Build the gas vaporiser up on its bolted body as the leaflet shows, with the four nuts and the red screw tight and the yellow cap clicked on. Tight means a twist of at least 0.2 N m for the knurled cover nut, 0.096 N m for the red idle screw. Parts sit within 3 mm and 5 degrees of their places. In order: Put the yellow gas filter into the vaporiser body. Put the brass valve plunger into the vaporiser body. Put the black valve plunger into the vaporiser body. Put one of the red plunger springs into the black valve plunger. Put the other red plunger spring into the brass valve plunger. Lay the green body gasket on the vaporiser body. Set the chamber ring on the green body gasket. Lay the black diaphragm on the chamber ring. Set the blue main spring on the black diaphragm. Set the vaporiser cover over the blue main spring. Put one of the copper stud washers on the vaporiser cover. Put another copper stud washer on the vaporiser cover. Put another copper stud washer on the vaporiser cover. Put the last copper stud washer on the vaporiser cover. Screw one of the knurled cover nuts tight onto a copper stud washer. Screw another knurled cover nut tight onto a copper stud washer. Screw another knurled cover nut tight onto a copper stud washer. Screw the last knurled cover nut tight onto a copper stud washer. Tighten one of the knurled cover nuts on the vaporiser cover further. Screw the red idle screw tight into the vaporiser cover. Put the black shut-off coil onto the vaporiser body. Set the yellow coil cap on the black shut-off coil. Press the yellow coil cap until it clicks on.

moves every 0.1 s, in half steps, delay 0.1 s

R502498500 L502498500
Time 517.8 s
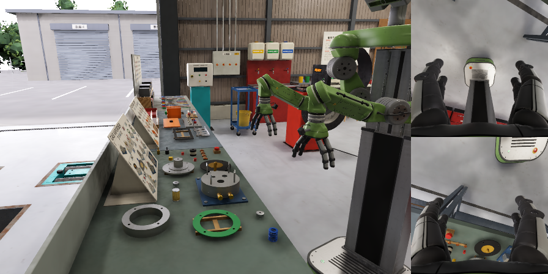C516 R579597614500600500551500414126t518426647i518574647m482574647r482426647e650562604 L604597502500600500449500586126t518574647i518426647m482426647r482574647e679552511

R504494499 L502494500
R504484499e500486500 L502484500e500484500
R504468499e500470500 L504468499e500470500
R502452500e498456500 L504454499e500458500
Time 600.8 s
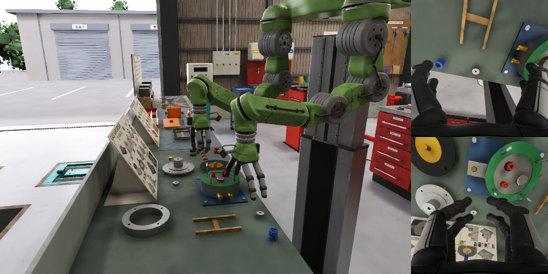C516 R496591519500600500535500406026t518479647i518521647m482521646r482479647e557552559 L532603452501600501464500593126t519588638i518412638m482412638r482588638e605544479

hold
L502500502
hold
hold
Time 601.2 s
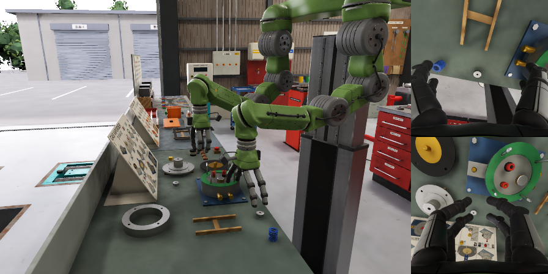C516 R496591519500600500535500406026t518479647i518521647m482521646r482479647e557552559 L533606452500600500464500593126t519588638i518412638m482412638r482588638e605545479

hold
Rt500496501i500505501m500504501r500495501
Rt500475503i500525503m500525503r500475503
Rt500448497i500554497m500554497r500446497
Rt500437485i500567485m500569484r500433485
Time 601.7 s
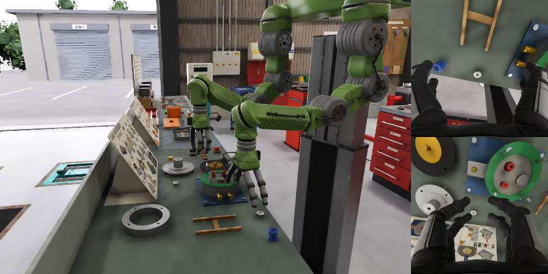C516 R496591519500600500535500406042t518471649i518529648m482528648r482472649e557552559 L533606452500600500464500593126t519588638i518412638m482412638r482588638e605545479

Rt500448478i500556478m500556478r500444478
Rt500472484m500531483
Rt500488492i500513491
hold
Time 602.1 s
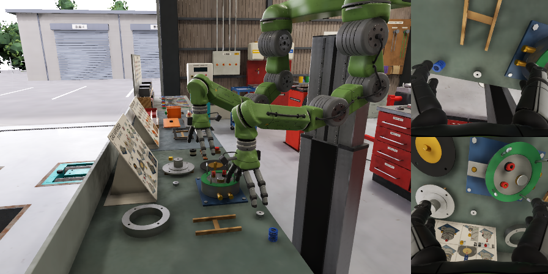C516 R496591519500600500535500406126t518409635i518598632m482598631r482402632e557552559 L533606452500600500464500593126t519588638i518412638m482412638r482588638e605545479

Rt500495494
hold
hold
B502501500
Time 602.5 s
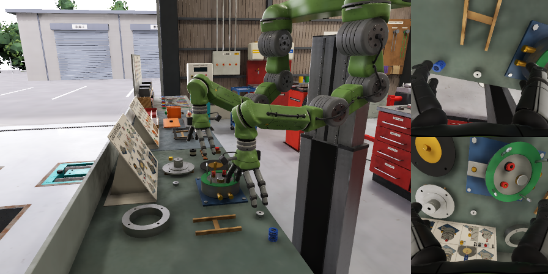C516 R496591519500600500535500406126t518399627i518602629m482602629r482399629e557552559 L533606452500600500464500593126t519588638i518412638m482412638r482588638e605545479

B509503500
B519505500
B530508500
B540510500
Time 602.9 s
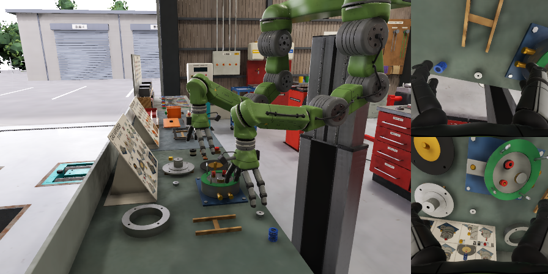C516 R494590517499600500535500406126t518400627i518602629m482602629r482399629e555552556 L531605451500600500464500593126t519588638i518412638m482412638r482588638e602545476

B547512500
B552513500
B553514499
B554514499
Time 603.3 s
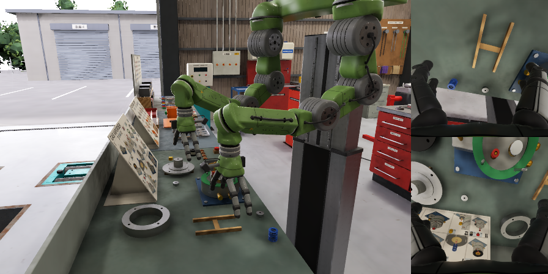C516 R480591503500600500535500406126t518400627i518602629m482602629r482399629e541552543 L516606436500600500464500593126t519588638i518412638m482412638r482588638e589545463

B551514500
B547513500
B541511500
B533508500
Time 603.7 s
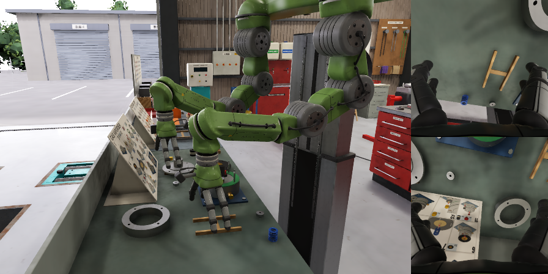C516 R464591487500600500535500406126t518400627i518602629m482602629r482399629e526552528 L501606421500600500464500593126t519588638i518412638m482412638r482588638e574545448

B523506500
B512503500
hold
hold
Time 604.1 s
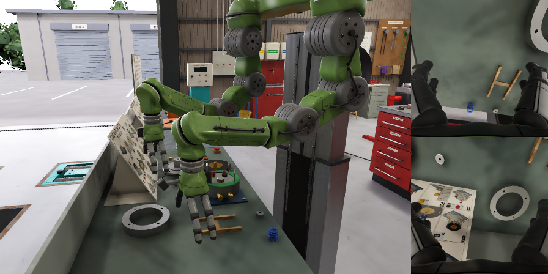C516 R456591480500600500535500406126t518400627i518602629m482602629r482399629e519552520 L493606413501600500464500593126t519588638i518412638m482412638r482588638e566545441

hold
hold
hold
hold
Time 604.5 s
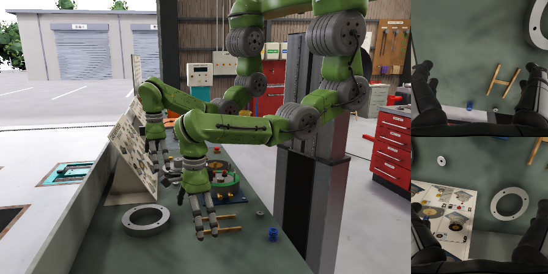C516 R457590481500600500535500406126t518400627i518602629m482602629r482399629e518552520 L494605414500600500464500593126t519588638i518412638m482412638r482588638e566545441

L500500498
hold
hold
hold
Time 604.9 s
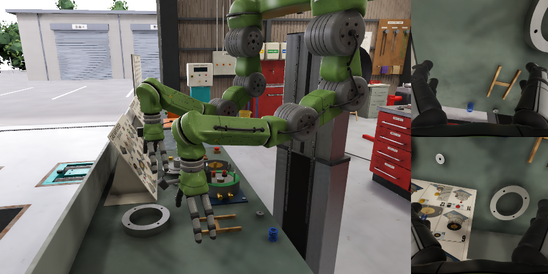C516 R456591480500600500535500406126t518400627i518602629m482602629r482399629e518552520 L493606413500600500464500593126t519588638i518412638m482412638r482588638e566545440

R498502470t500504503i500496502m500497502r500504502
R493506434t500509508i500490506m500490506r500510506e472492463
R490506406t500512510i500487508m500487508r500512508e467484449
R490508398500502500500t500502501i500497502m500498502r500503502e464486442 Le498498500
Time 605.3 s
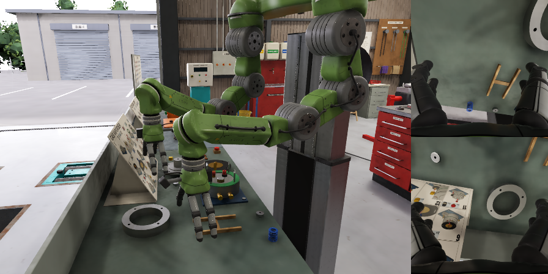C516 R456591474500600500535500406126t518404631i518597632m482598632r482404632e516552517 L494606414500600500464500593126t519588638i518412638m482412638r482588638e566545440

R490510396t500505503i500492505m500493504r500509505
R493518404t500503502i500497502m500498501r500502501
R496546429t500503503i500497502m500498500r500502501
R498578460496502501500t500498499i500498501m500497502
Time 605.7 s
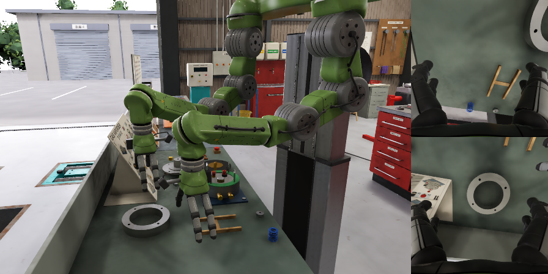C516 R453594453501600501534501406126t518411636i518589637m482589637r482413638e508549504 L493606413500600500464500593126t519588638i518412638m482412638r482588638e566545440

R501596484t500501501i500493504m500492505r500506504
R501594496496502503500t500501501i500499500m500499501r500499500
R500578502t500503502i500497502m500498501r500503502
R501556504t500500501i500503498m500503498r500497498
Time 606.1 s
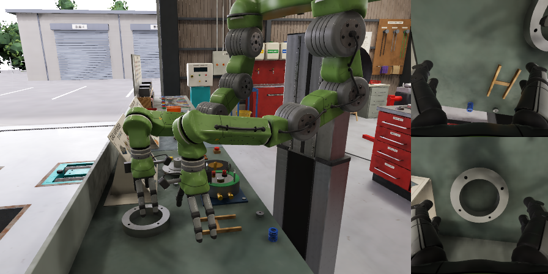C516 R453612448501600501533501406126t518412638i518585640m482585640r482415639e507553502 L493606414500600500464500593126t519588638i518412638m482412638r482588638e566545440

R503530504t500499500
Rt500499499i500503498
R502500502
hold
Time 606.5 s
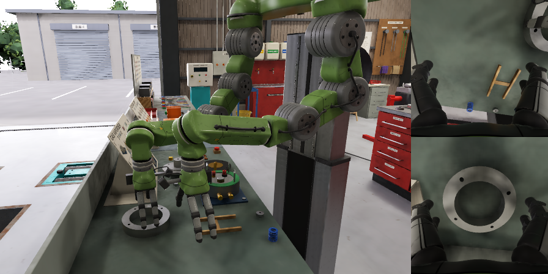C516 R453620448500600500533500405126t518412638i518587638m482587638r482412638e508555502 L493606414500600500464500593126t519588638i518412638m482412638r482588638e566545440

R500502502
R500516500
R498528500
R500530500
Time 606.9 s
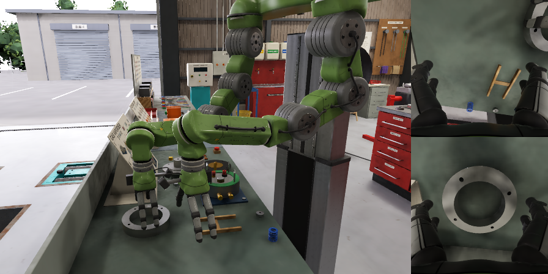C516 R453621448500600500533500406126t518412637i518588638m482588638r482412638e508555502 L493606414500600500464500593126t519588638i518412638m482412638r482588638e566545440

R500524502
R502512502
R502504502
hold
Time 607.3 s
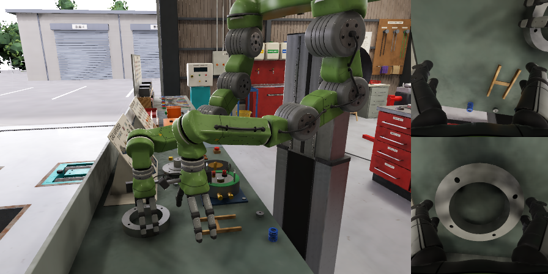C516 R452626448500600500533500405126t518412637i518588638m482588638r482412638e507556502 L493606413500600500464500593126t519588638i518412638m482412638r482588638e566545440

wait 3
R500498502
R498498502
hold
hold
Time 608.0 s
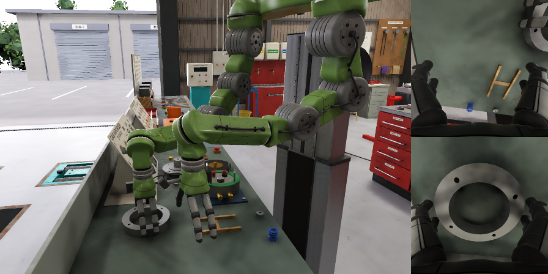C516 R452626448500600500533500405126t518412637i518588638m482588638r482412638e507556502 L493606414500600500464500593126t519588638i518412638m482412638r482588638e566545440

hold
Rt500505504i500497503m500496503r500505504 Lt500492505i500505504m500507504r500494504
Lt500486508i500511507m500512507r500488507
Rt500505503i500496503m500496503r500506503 Lt500487507i500512507m500512507r500488507
Rt500505503i500494504m500495503r500507504 Lt500490504i500512506m500510506r500489506
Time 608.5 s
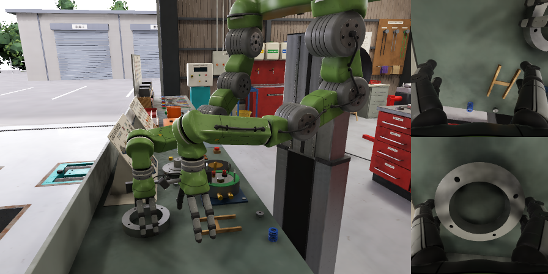C516 R452626448500600500533500405126t518416641i518586640m482585640r482416641e507556502 L493606414500600500464500593126t519578644i518419642m482420642r482580643e566545440

Ri500494504m500495503 Lt500494501i500511503m500510503r500490503
Rt500503502i500497502m500495503r500499500 Lt500496500i500509501m500510501r500490501
Ri500491504m500494503r500507503 Lt500497500i500511500m500512500r500488500
Rt500513504i500476508m500479507r500523508 Lt500496500i500512500m500512500r500488500
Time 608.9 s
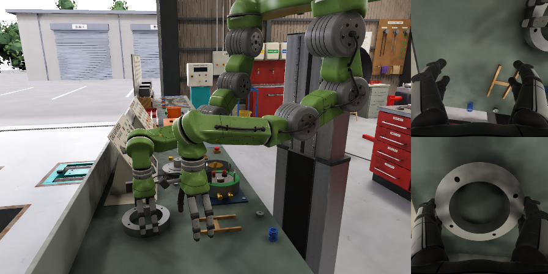C516 R452626447500600500533500405126t518419643i518583642m482581642r482418642e507556502 L493606414500600500464500593121t519569647i518433646m482433647r482567647e566545440

Rt500523506i500461509m500464508r500539509 Lt500493500i500513500m500512500r500488500
Rt500526507i500457509m500460508r500543509 Lt500490500i500513500m500512500r500488500
Lt500491500i500513500m500512500r500488500
Lt500491500i500513500m500512500r500488500
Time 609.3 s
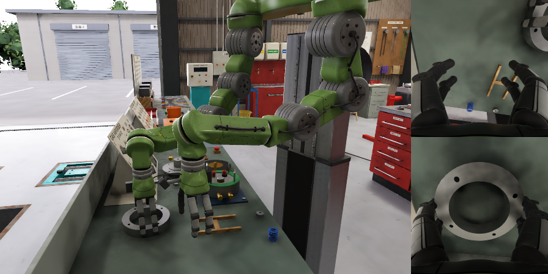C516 R452626447500600500532500405126t519422643i518579643m482578643r482421643e507556502 L493606413500600500464500593095t519559647i518449646m482448647r482551647e566545440

Lt500492500i500513500m500512500r500488500
Lt500491500i500512500m500512500r500488500
Lt500490500i500512500m500512500r500488500
Lt500490500i500511500m500512500r500488500
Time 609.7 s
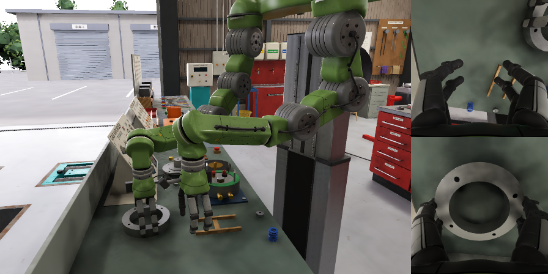C516 R452626447500600500532500405126t519422643i518579643m482578643r482421643e507556502 L493606413500600500464500593068t519548647i518464646m482463647r482537647e566545440

Lt500490500i500505500m500505500r500495500
Lt500489500i500504500m500505500r500495500
Lt500488500
Lt500498499i500504499m500505499r500495499
